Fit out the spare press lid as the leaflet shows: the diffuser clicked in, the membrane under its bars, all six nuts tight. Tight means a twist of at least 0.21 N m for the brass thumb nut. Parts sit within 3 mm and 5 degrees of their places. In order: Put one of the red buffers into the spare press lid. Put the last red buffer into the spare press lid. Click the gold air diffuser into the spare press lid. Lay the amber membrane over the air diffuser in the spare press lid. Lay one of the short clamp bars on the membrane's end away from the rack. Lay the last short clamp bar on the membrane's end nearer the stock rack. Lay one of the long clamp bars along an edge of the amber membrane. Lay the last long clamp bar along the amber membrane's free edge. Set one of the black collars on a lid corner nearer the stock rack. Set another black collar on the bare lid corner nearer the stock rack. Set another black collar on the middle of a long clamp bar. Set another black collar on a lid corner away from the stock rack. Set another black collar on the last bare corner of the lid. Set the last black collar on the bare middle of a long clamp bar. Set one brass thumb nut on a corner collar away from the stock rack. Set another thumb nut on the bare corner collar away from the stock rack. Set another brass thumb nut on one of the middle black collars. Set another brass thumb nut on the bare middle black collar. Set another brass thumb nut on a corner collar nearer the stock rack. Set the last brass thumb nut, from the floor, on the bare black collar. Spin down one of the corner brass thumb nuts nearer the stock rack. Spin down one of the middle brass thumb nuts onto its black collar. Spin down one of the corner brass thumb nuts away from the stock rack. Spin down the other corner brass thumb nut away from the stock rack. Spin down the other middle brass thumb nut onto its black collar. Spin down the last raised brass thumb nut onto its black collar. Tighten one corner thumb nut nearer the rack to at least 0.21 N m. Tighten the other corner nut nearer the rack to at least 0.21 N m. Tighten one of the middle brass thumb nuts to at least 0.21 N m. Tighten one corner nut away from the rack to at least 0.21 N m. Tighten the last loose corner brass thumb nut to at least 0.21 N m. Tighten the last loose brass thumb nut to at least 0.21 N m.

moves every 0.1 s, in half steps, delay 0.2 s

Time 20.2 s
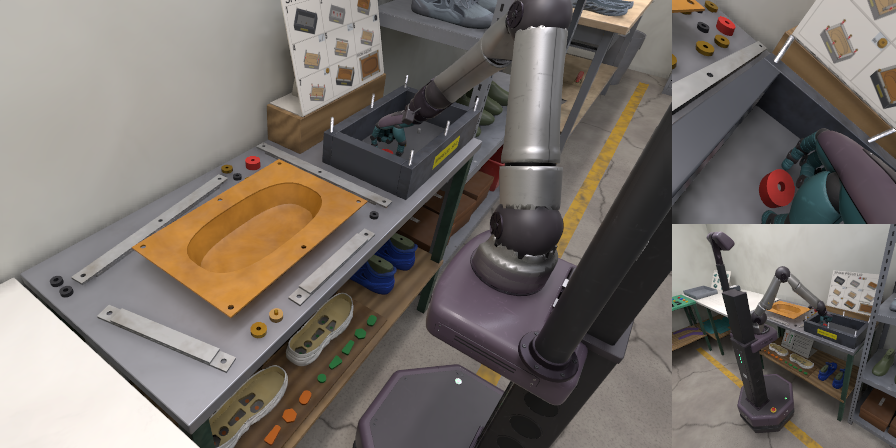C540 R544665525500600500419500559033t515513624i515580625m506543571r490540562l479539556e587552450

R432420461t500502500i500499500m500500501r500500503l500500503
R413422451t500501500
R404428446r500500502
R398440445
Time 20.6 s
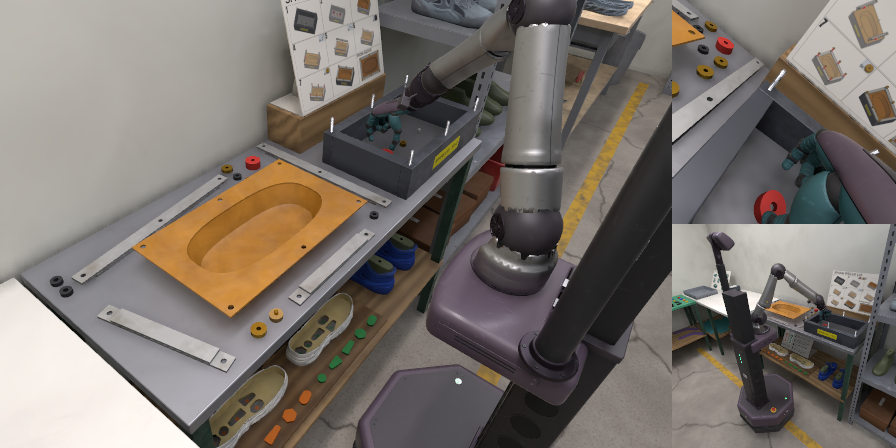C540 R538654522500600500419500559033t515513624i515580625m506544574r490540564l478539558e583548442

R391456446
R383476452
R377494460
R373508474
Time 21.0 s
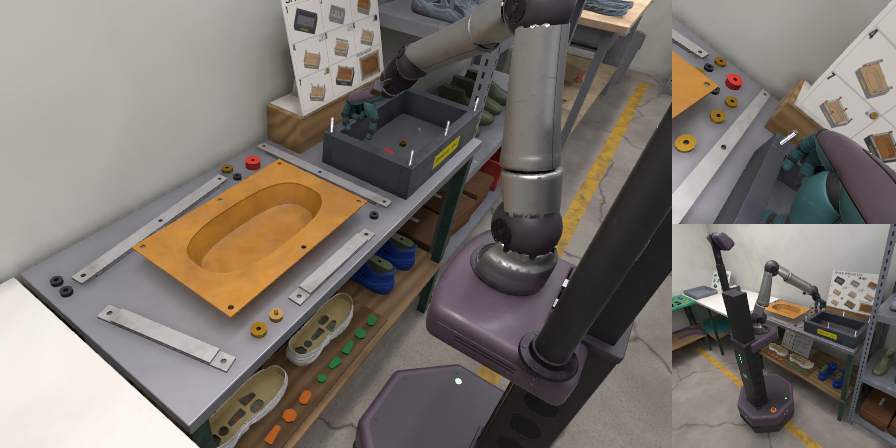C540 R519643512500600500419500559032t515514624i515579625m506544574r490540566l478539559e576544432

R372518488
R372520501
R372522507
R372522510
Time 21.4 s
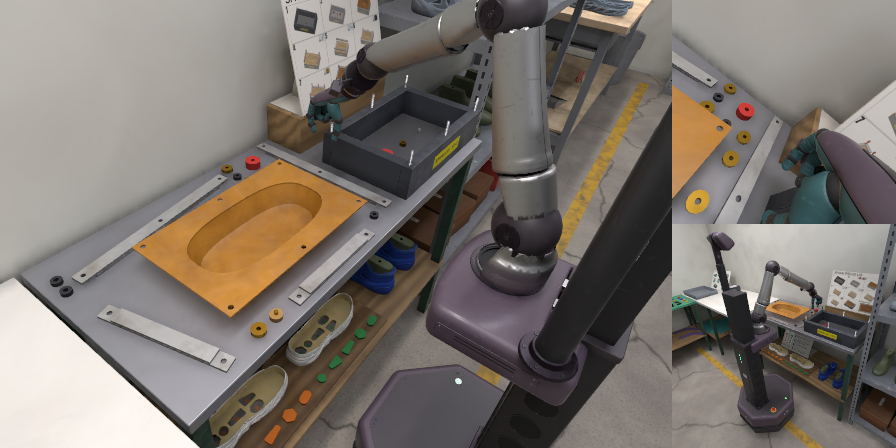C540 R497643507501600500419500559032t515514624i515579625m506544574r490540566l478539559e566547432

R372522510
R373522508
R379522509
R403530506
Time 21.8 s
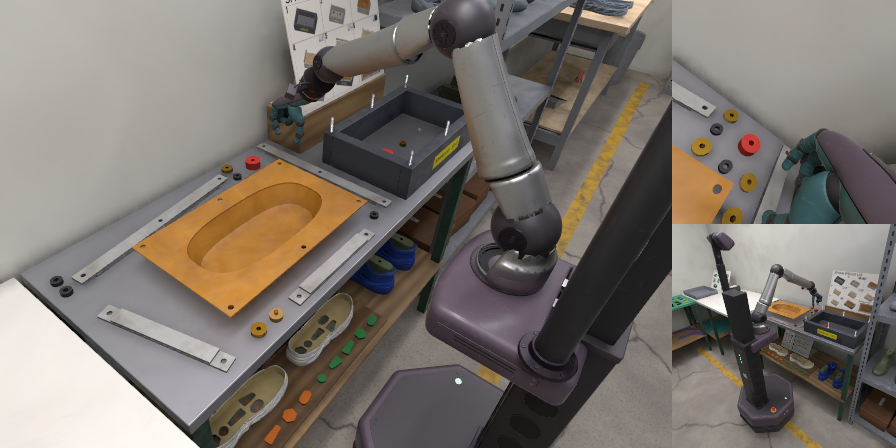C540 R474648509501600500419501559032t515514624i515579625m506544574r490540566l478539559e550556436

R431536506
R466530503
hold
hold
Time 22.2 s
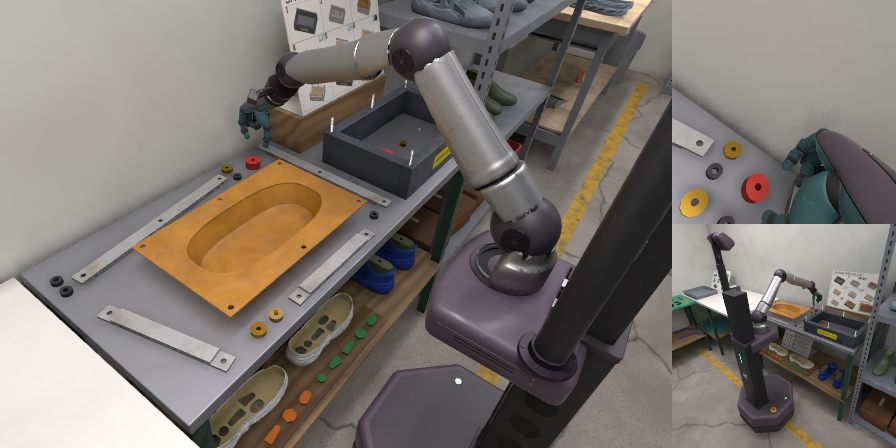C540 R455653510501600500419501559032t515514624i515579625m506544574r490540566l478539559e537566439

hold
hold
hold
hold
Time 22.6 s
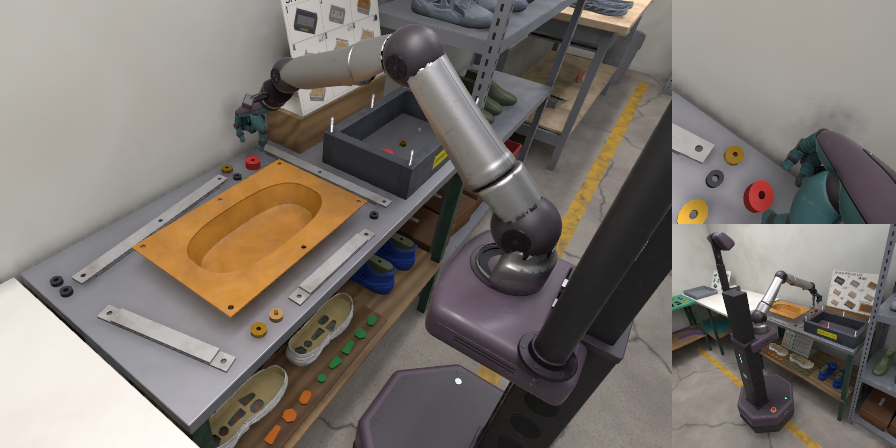C540 R453655511500600500419500559032t515514624i515579625m506544574r490540566l478539559e535568439

R503498500
R503498503
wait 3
R503518500
R503540500
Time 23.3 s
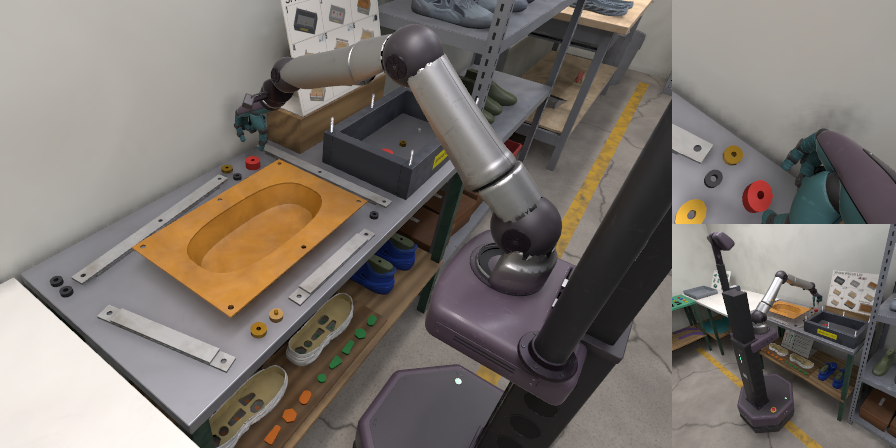C540 R453655511500600500419500559032t515514624i515579625m506544574r490540566l478539559e535568440

R503560500
R503562500t500505500i500495500e483526514
R503556500e486524512
R503542500i500495500e489520512
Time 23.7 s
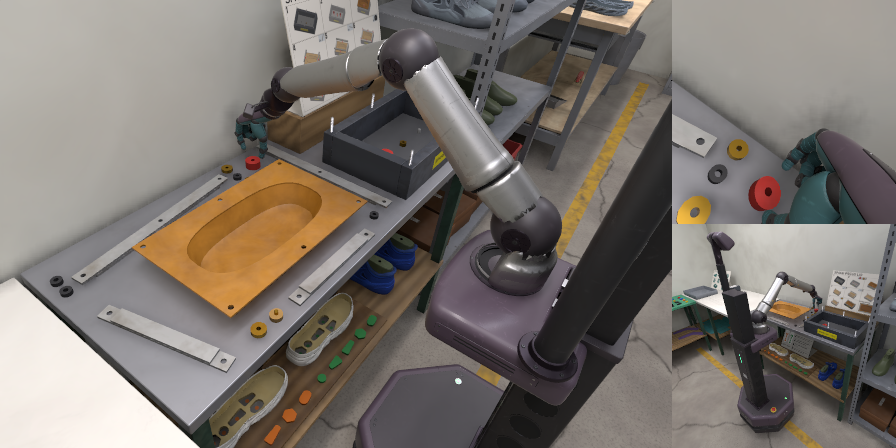C540 R453662511500600500419500559032t515514624i515579625m506544574r490540566l478539559e534570441

R503524500t500503500i500496500e494514508
Rt500503500i500496500e497508503
Rt500503500i500496500
R502498499t500503500i500496500
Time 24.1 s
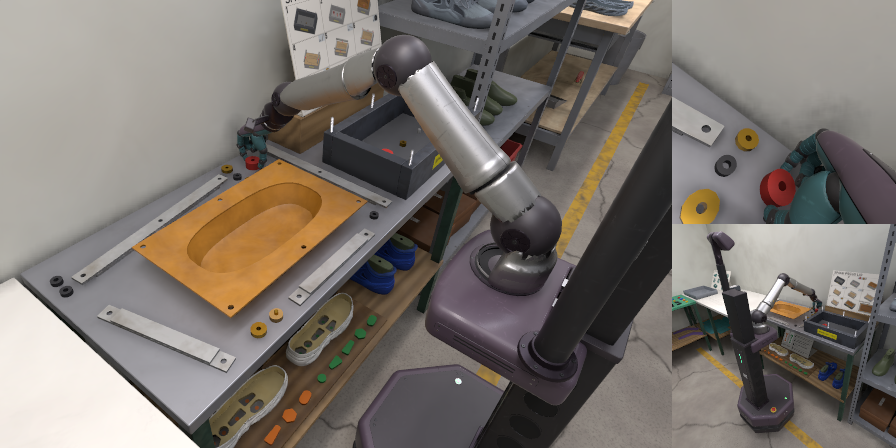C540 R454670511500600500419500559024t515520624i515573625m506544574r490540566l478539559e532574443

R502498499t500504500i500501500
Rt500502500i500497500
Rt500507499i501491498m500500498r500501498l501500498
R503494500t501511498i502485497m500500497r500500497
R507470499t501513498m500500497r500500497l501500497
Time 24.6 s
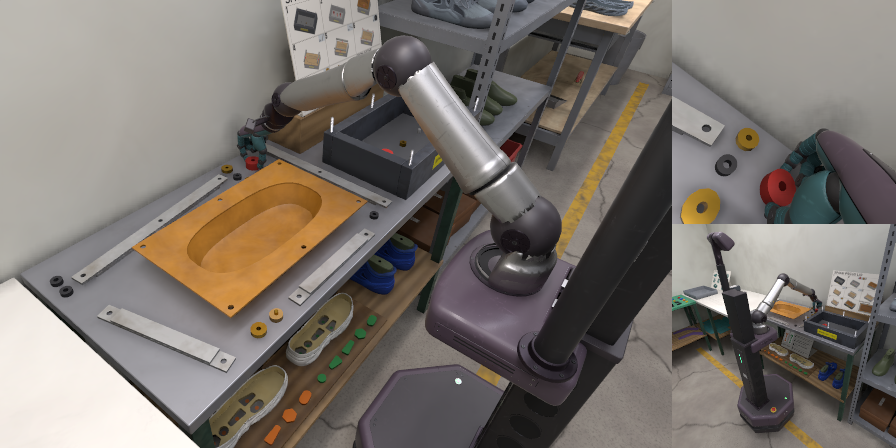C540 R454670511500600500419500559020t515522624i515571625m506544574r490540566l478539559e532574443

R516442500t501515497i502486497m500500497r500500497
R541418499i501487497m500500497r500500497l501500497
R570410498m500500497r500500497
R591408502m500500497r500500497l500500498
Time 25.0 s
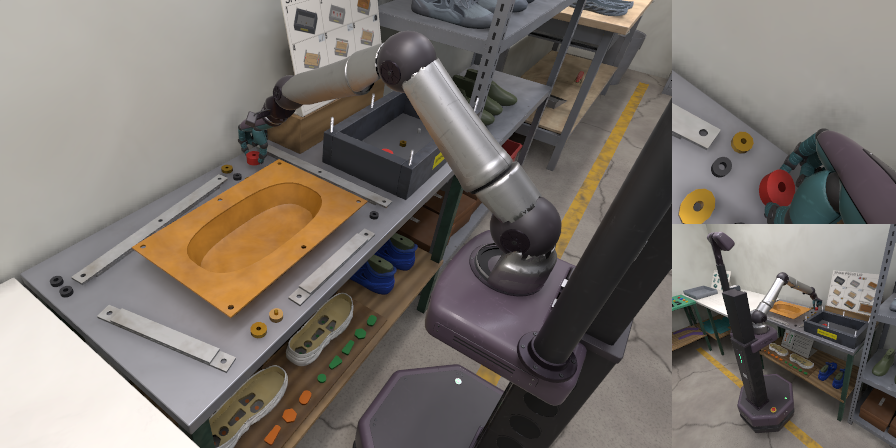C540 R455664511500600500419500559019t515523624i516569625m506544570r490540562l479539556e534572442

R599412499i502486497m500500497r500500497l500500498
R602414502
R603416504m500500497r500501498l500501498
R607424511
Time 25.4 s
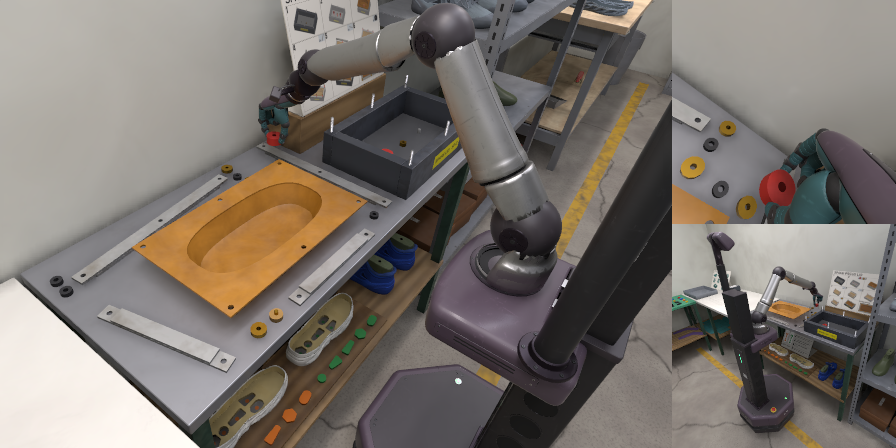C540 R470648511500600501419499559019t515523624i515569625m506544566r491540559l479539553e546559438

R612434523
R613450537m500501499r499501499l500501499
R615464549
R617482558
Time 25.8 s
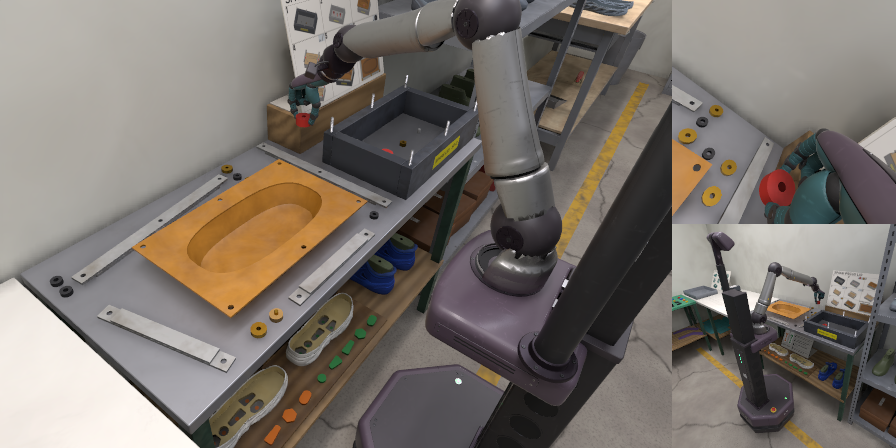C540 R489635514500600501419499559019t515523624i515569625m506544564r491541557l479540552e560550434

R619494559r500502499l500501500
R619508559e536502527
R616516559
R614524560
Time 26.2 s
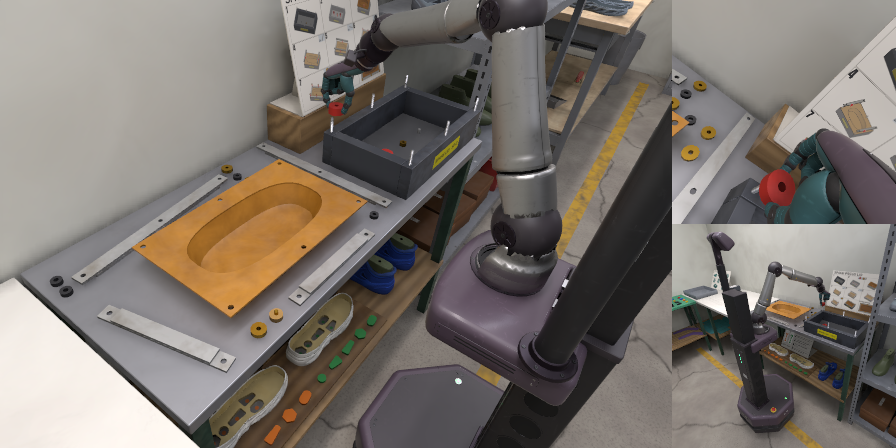C540 R510632524500600501419500559019t515523624i515569625m506545563r490543556l478541551e570548436

R613526564
R611528566
R609530570
R608530571
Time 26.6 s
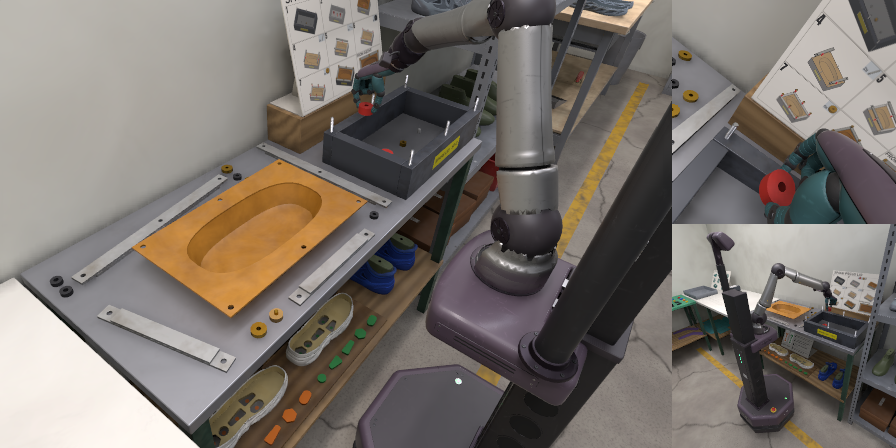C540 R530636535500600500419500559019t515523624i515569625m506545563r490543556l478542551e576549442

R606530572
R605530571
R605532571
R605532571
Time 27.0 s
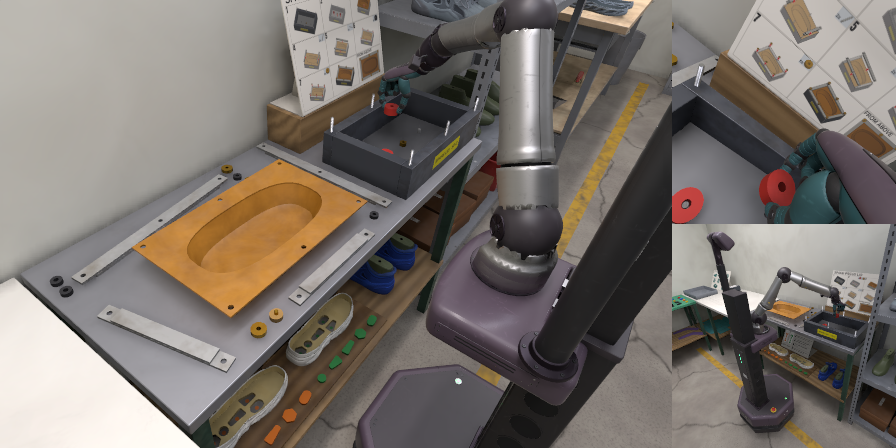C540 R549642548500600500419500559019t515523624i515569625m506545563r490543556l478542551e582555453

R602530568
R588530557
R568526542
R539518524
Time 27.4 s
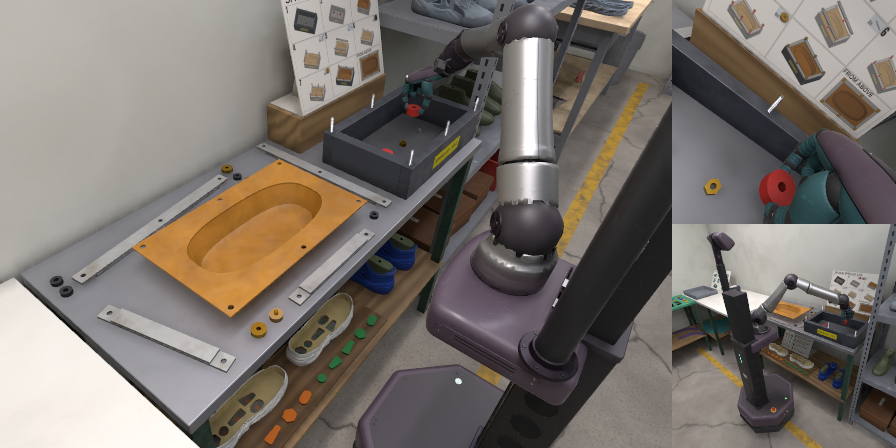C540 R567648561500600500419500559019t515523624i515569625m506545563r490543556l478542551e589563464

hold
R506500500
hold
hold
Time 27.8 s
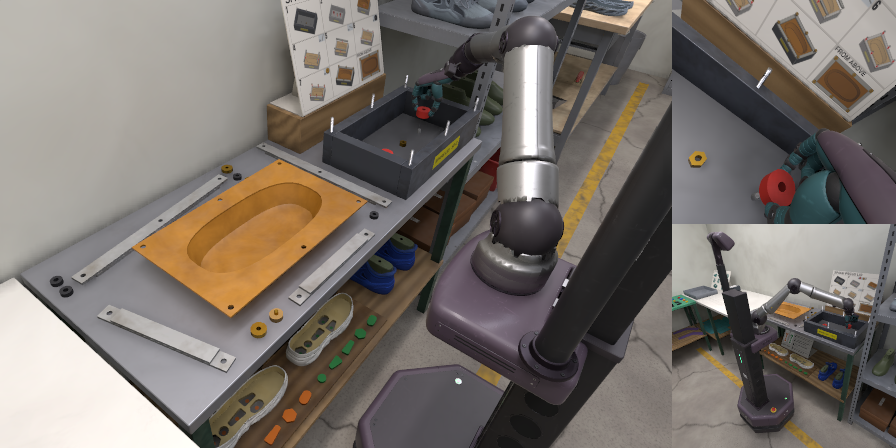C540 R574651565500600500419500559019t515523624i515569625m506545563r490543556l478542551e594569469

hold
hold
R499498496
R498498494
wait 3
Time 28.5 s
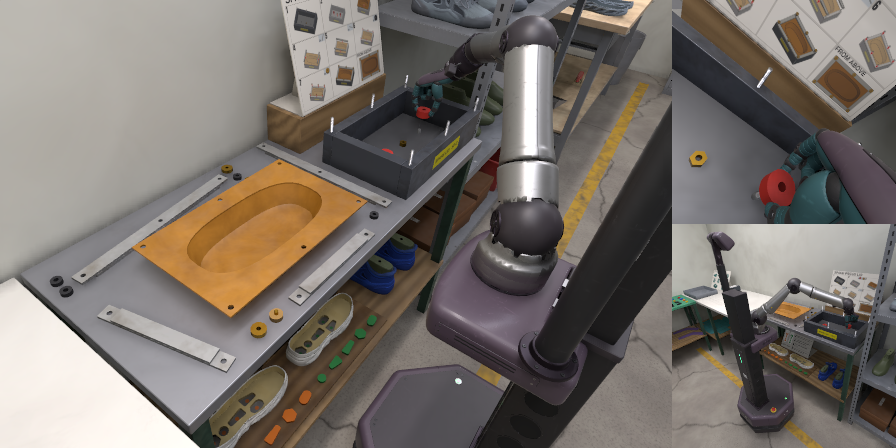C540 R574651565500600500419500559019t515523624i515569625m506545563r490543556l478542551e594569469

R500520500
R498542501
R498556501e497524521
R500552500
R500534497
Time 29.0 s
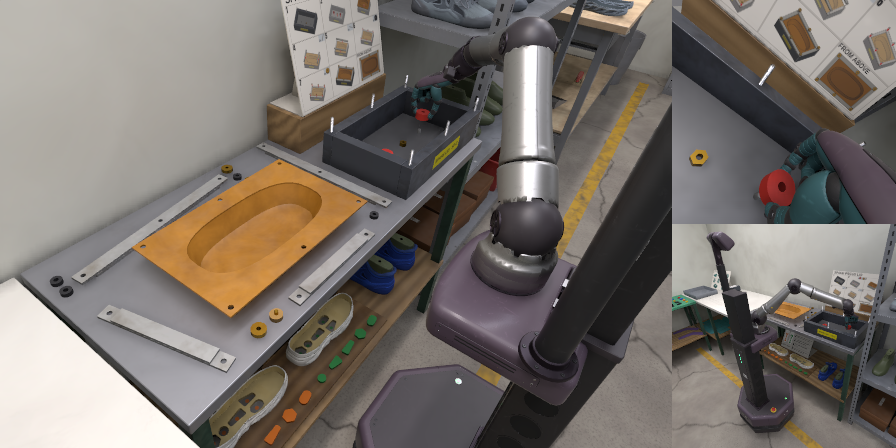C540 R573654565500600500419500559019t515523624i515569625m506545563r490543556l478542551e594570470

R500514497
hold
hold
hold
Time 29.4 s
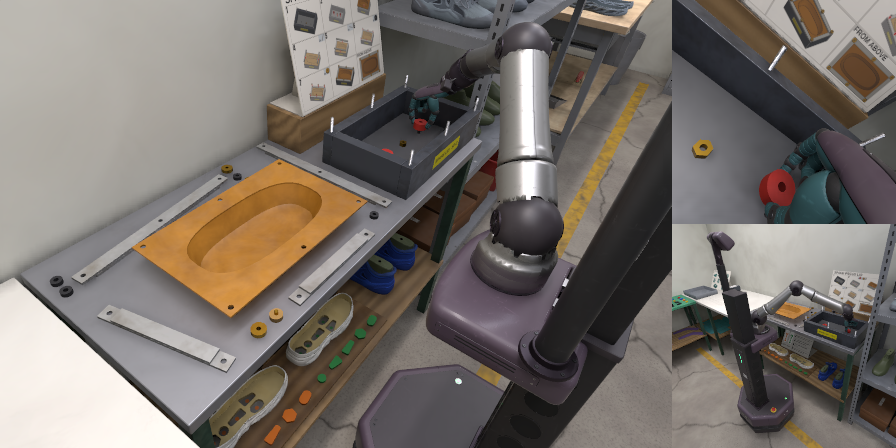C540 R573661565500600500419500559019t515523624i515569625m506545563r490543556l478542551e593573472

R500502497
R502504499
R502508499
R502508499
R500508497
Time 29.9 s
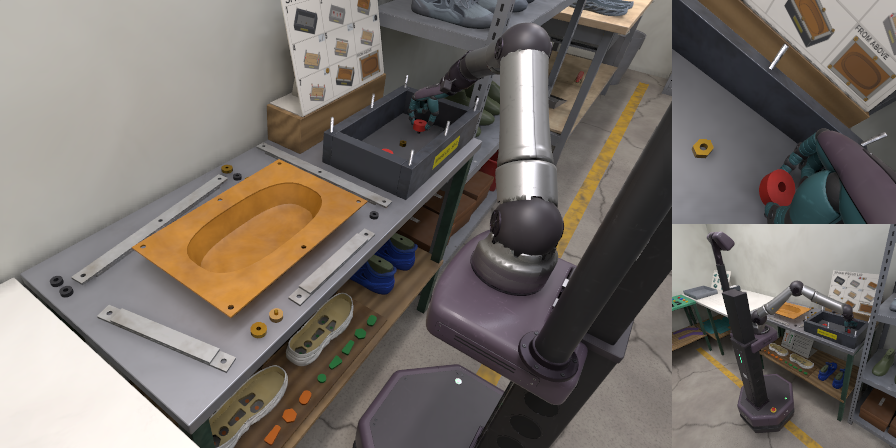C540 R573662566500600500419500559019t515523624i515569625m506545563r490543556l478542551e593573472

R500508497
R500510497t502514497
R500508497
R500510497
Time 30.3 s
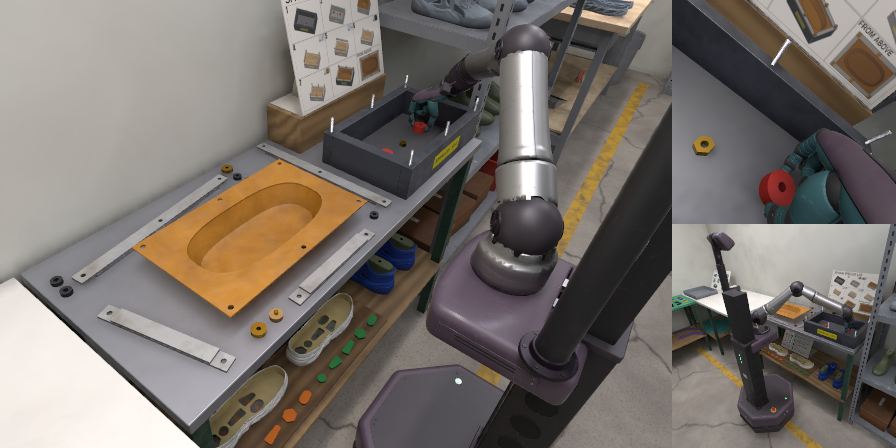C540 R573664566500600500419500559019t516523624i516569625m506545563r490543556l478542551e594574473

R500508497
R500506497
hold
hold
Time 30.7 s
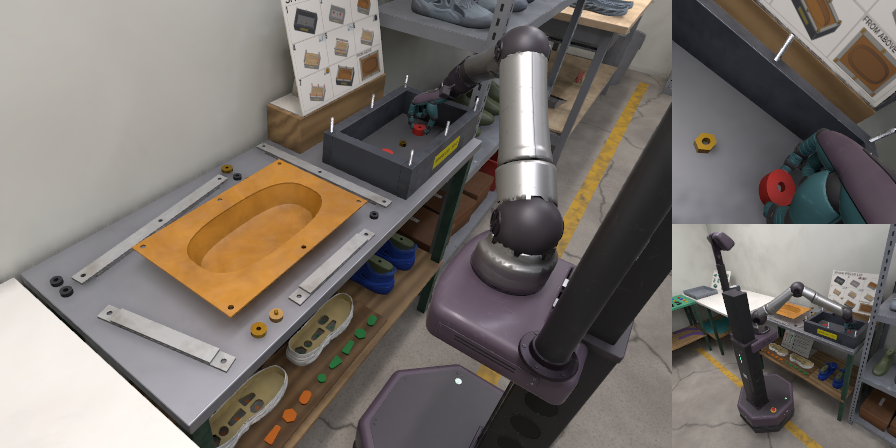C540 R573666566500600500419500559019t517522624i516569625m506545563r490543556l478542551e594575473

R500500497t500507499i500493499
R500498497t500499500i500499500
Rt500498500i500502500
R500496497t500496500i500504500
Rt500491500i501510500m500499503r500499502l500499501
R500494497t499492500i500509500m500500506r500496503l501497503
Rt499496500m500500506r500499505l500499504
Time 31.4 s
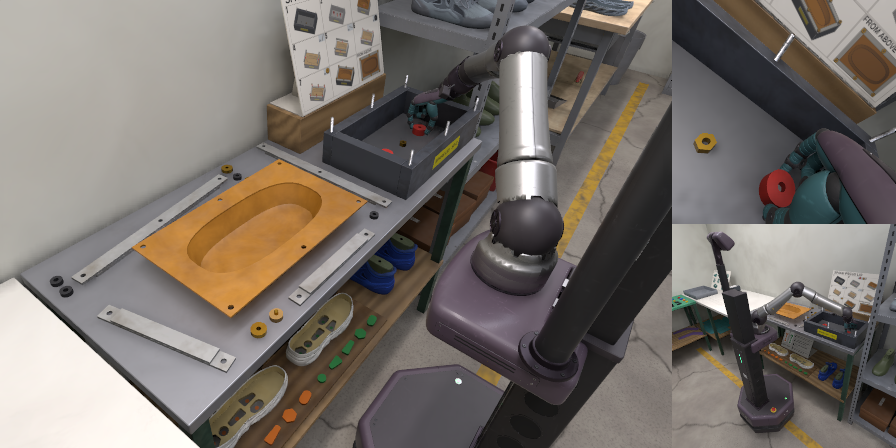C540 R573666566500600500419500559025t516519624i515573626m506545563r490543556l478542551e594575473

R500490497m500500506r500499504l500499503
R497468490500496500500m500499505l500501504
R489444475503490500500r500500502
R473434444507480499500m500500502r500500502l500500503
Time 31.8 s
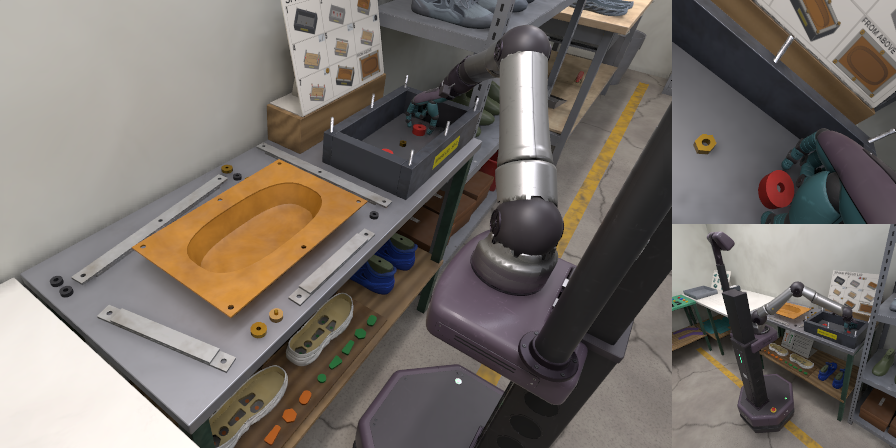C540 R573665565500600500419500559034t516513625i515581626m506544571r490541561l478540555e594575473

R459438414513468497500r500500502
R447446395515460495500r500500502
R442450389515458495500r500500502l501500501
R442452386515456495500r500500502
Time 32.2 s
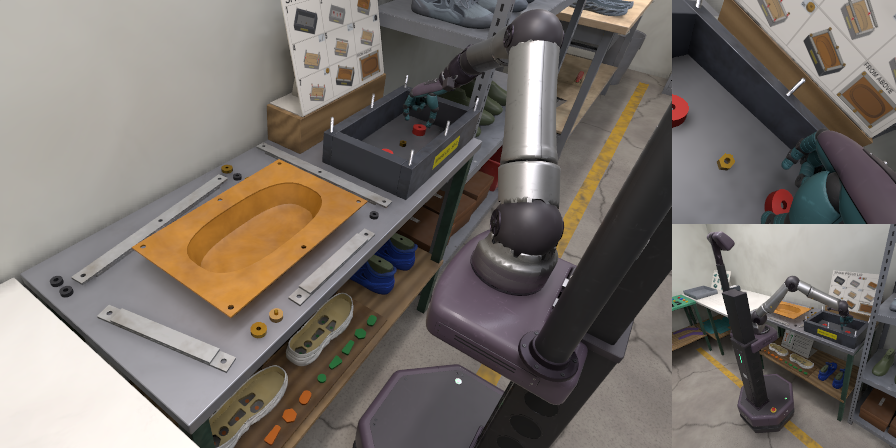C540 R568654556501600506412498547034t515513625i515581626m506544574r490540564l478540559e594566466

R442452386515456495500l501499501
R444452385515456495500
R446456391515458495500
R462470425510472497500e504470446
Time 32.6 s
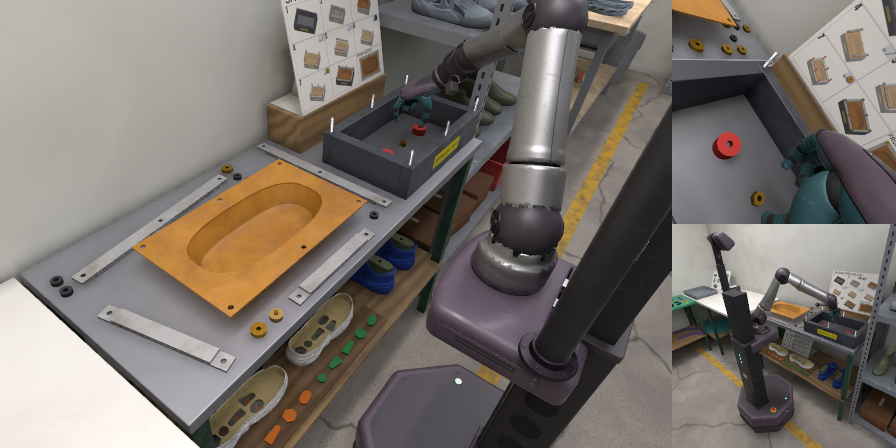C540 R558646536501599515403498522034t515513625i515581626m506544574r490540566l479539560e594553451

R480486462e523490478
R497496490500496500500e541504502
Re549510508
Re553512510
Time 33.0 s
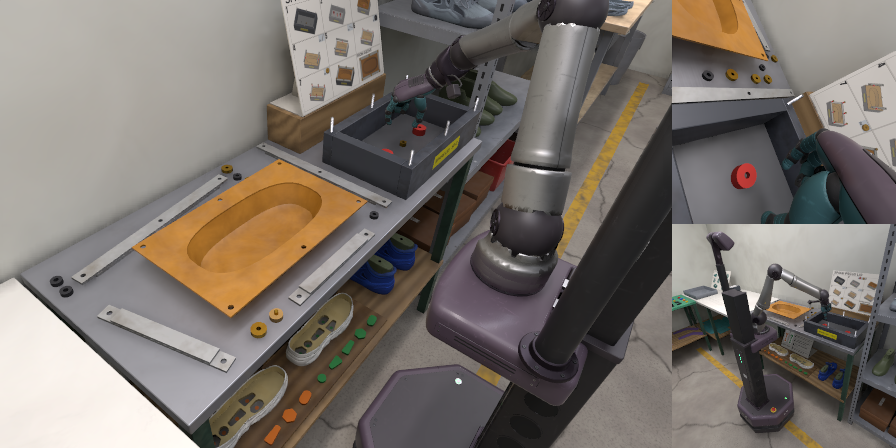C540 R551641525500598522400499507034t515513625i515581626m506544574r490540566l479539560e595547441

Re553514510
Re553514510
Re553516510
Re554520511
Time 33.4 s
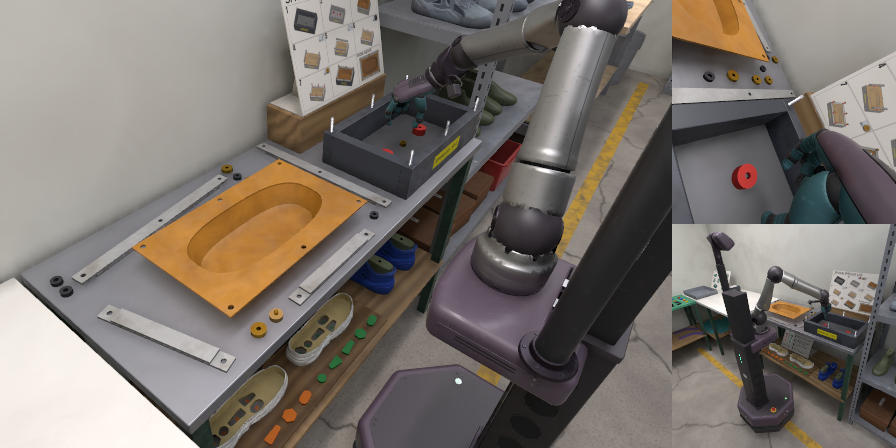C540 R551641525500598521400499506034t515513625i515581626m506544574r490540566l479539560e604549442

Re554524511
Re553526513
R498496491500498500500t500505500i500495500e550524510
R481488459506484498500e536506487
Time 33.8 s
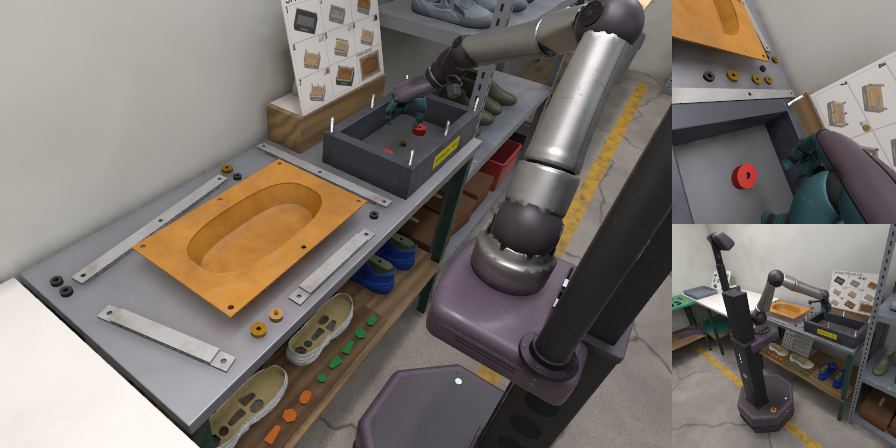C540 R551641525500598521400499506034t515513625i515581626m506544574r490540566l479539560e613552444

R461480420512470498500t500505500i500495500
R446478394516462500500t500504500i500494500
R443484383515458503500t500504500
R443492381514456504500t500501500i500498500
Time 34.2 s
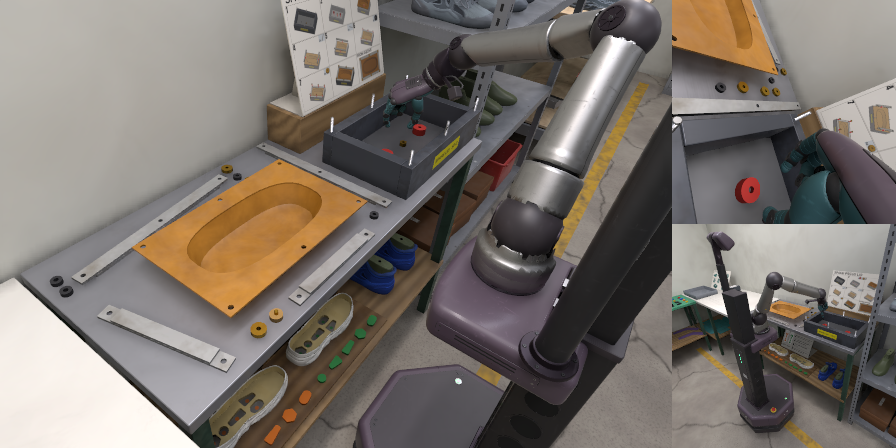C540 R547639517498597525400500495026t516518625i515575626m506544574r490540566l479539560e620554442

R443496381514456504500t500506499i501494499m500500499r500500499l500500499
R443498381515456505500t500502500i500499500m500500501r500500501
R443500381515456505500t499501500i499501500m500500501
R446500381514456507500r500500501
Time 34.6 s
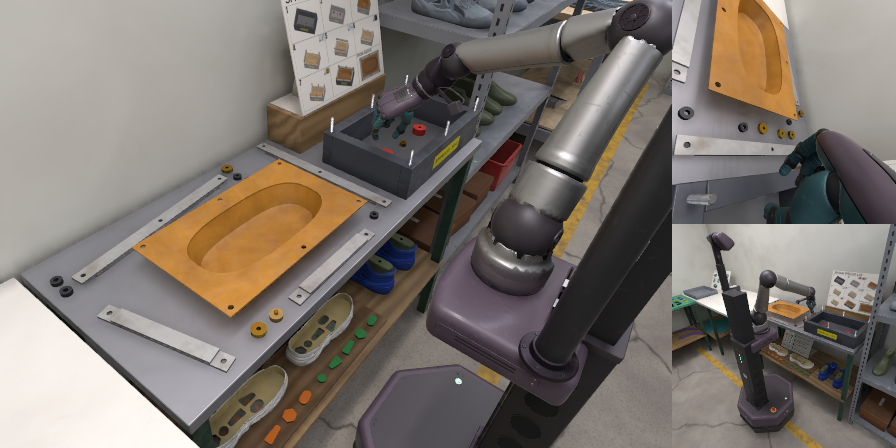C540 R536638496489594533405500469018t516523624i516569625m506544573r490540565l479539559e622551434

R447502379512456508500l500500501
R448504381513458510500
R450508380512458511500
R453514380510456512500e515520530
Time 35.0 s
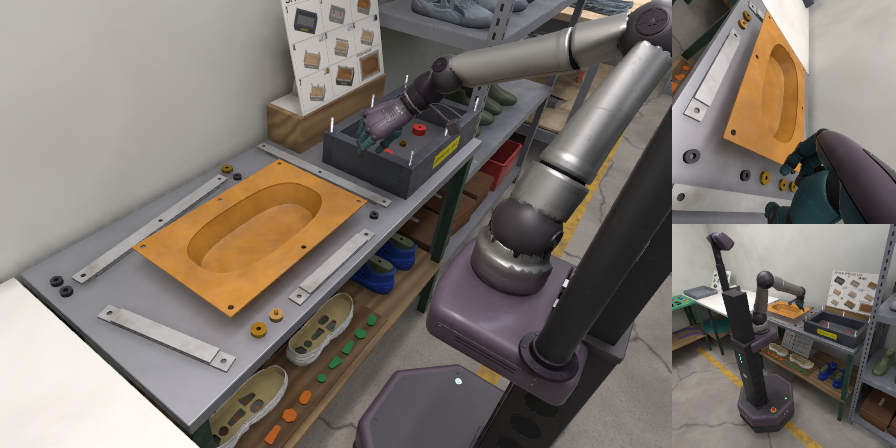C540 R526638475476590536417500445020t515523624i515571625m506544575r490540567l479539560e625551431

R454518381507456515500
R455524383506456516500
R455526383504456517500
R457528382503456516500
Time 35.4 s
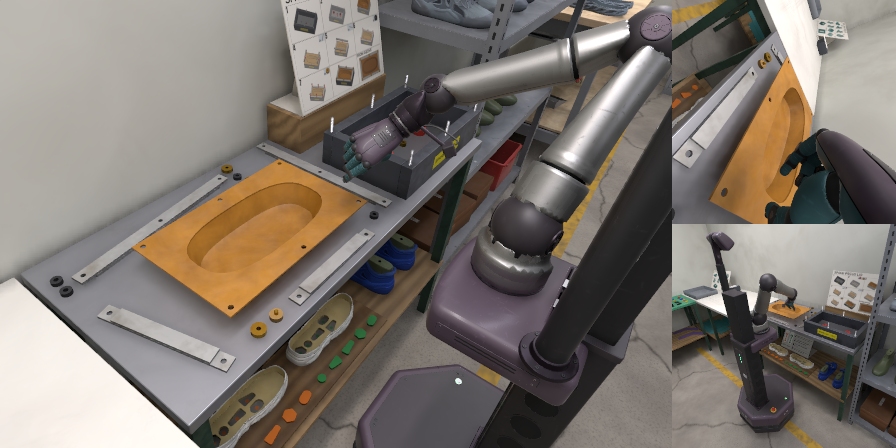C540 R517640454460585534434499425020t515523624i515571625m506544575r490540567l479539560e628554435

R457528382503458516500
R455530383506458516500
R455530383506456516500e424536586
R455530383506456516500e405536583
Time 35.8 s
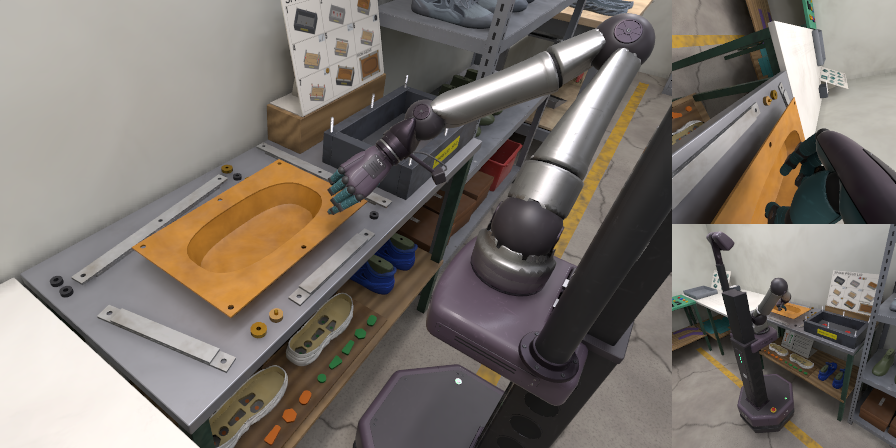C540 R508645433445580523456496410020t515523624i515571625m506544575r490540567l479539560e625561450

R455528383504456517500e393540578
R455528383504458517500e379544571
R457528384506458516500
R457528384506458516500
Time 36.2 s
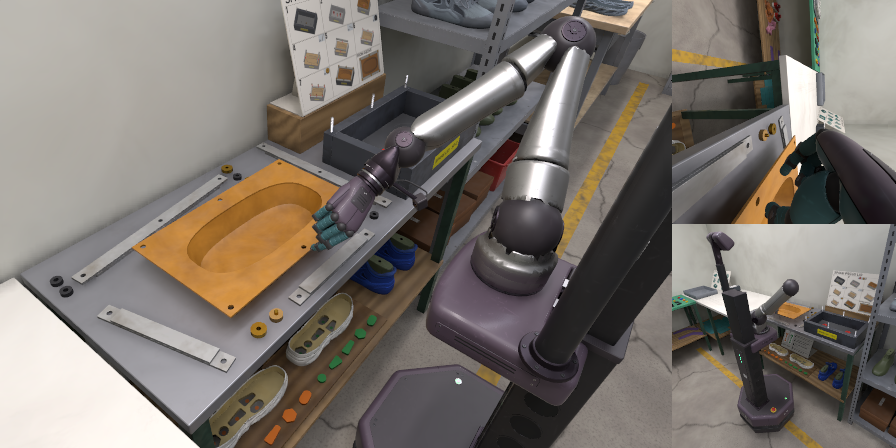C540 R499650411432573509482496402020t515523624i515571625m506544575r490540567l479539560e609567464

R458530389505458515500
R467538409503466513500
R477542436502476509500
R490532467
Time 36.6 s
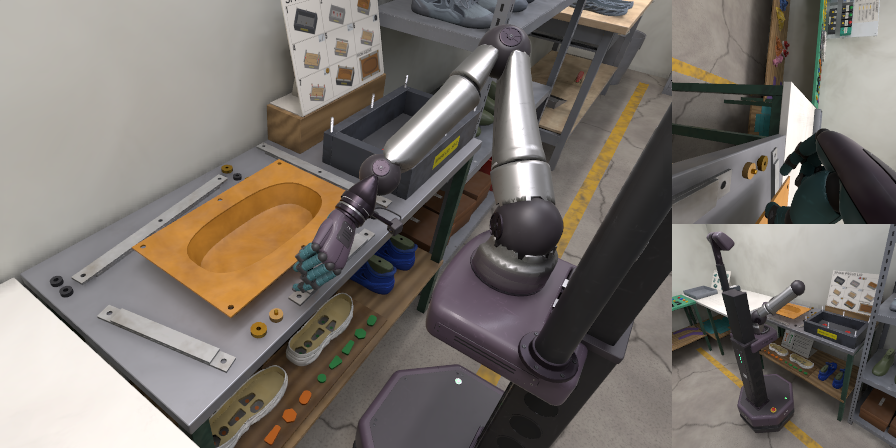C540 R491655391426566493508499400020t515523624i515571625m506544575r490540567l479539560e585575473

R495514485501494502500
hold
hold
hold
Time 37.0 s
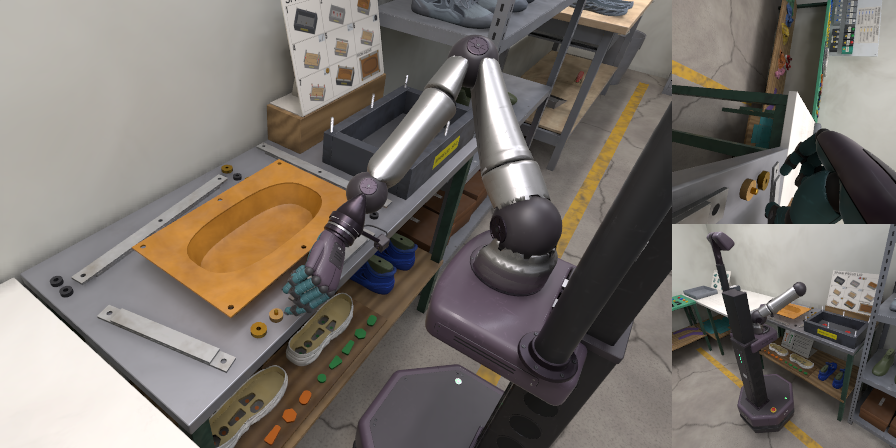C540 R488660385424564488516500401020t515523624i515571625m506544575r490540567l479539560e572581475

hold
hold
R504500502
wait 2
R503498500
hold
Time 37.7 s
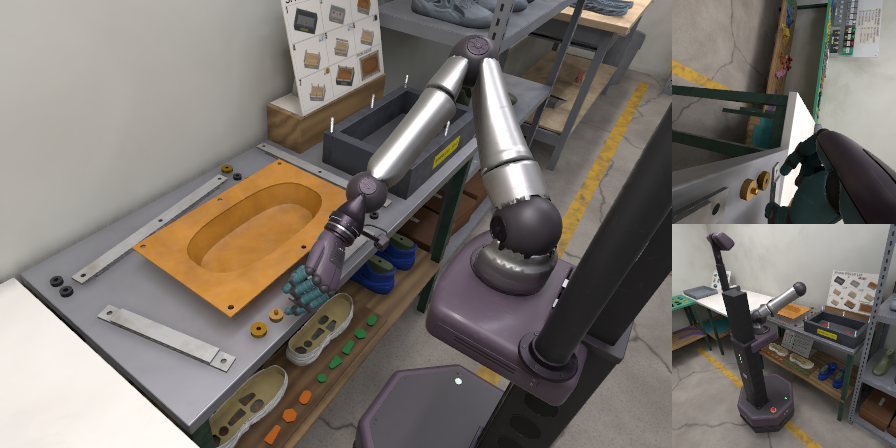C540 R488660385425564488516500401020t515523624i515571625m506544575r490540567l479539560e572581475

hold
R488524502
R476548502t500505500i500494500
R470560499
R475554498t500505500i500494500
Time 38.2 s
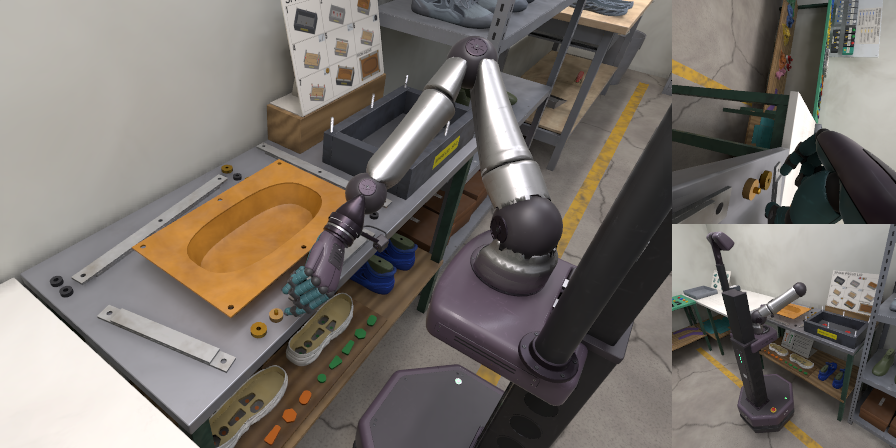C540 R487662385424564488516500401020t515523624i515571626m506544575r490540567l479539560e571582476

R487534498t500504500i500494500
Rt500504500
Rt501504499i501495499r500500499l500500499
Rt502510497i502489496m500500497r500500497l500500498
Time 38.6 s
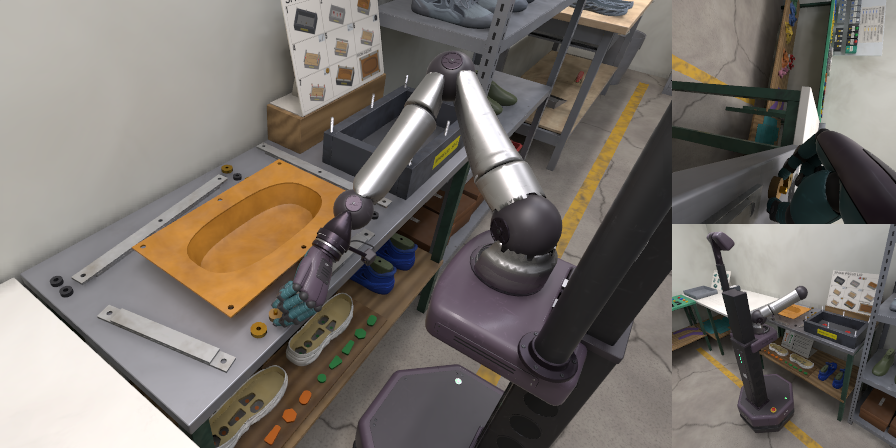C540 R483671385425564488516500401012t515527625i515565626m506544575r490540567l479539560e563590477

R500500500t502516495i503484494l501500497
Rt502517495i503483494m500500497r500500497
Rt502518495m500500497r500500497l501501497
R502494499m500500497r500500497
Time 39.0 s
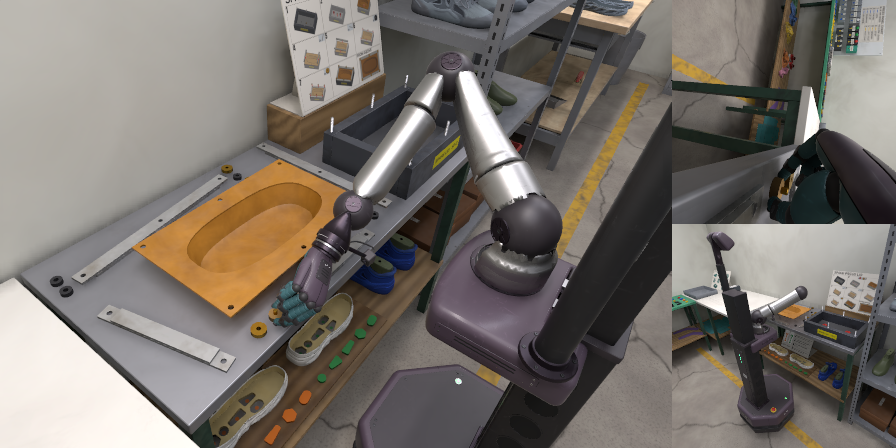C540 R483671385425564488516500401010t515529624i515563625m507544572r490540564l479539557e563591477

R501470502500502500500m500500497r500500497l500500498
R500440503500506500500m500500497r500500497l500500498
R499406508500516500500
R497390515500526500500m500500497r500501497l500501498
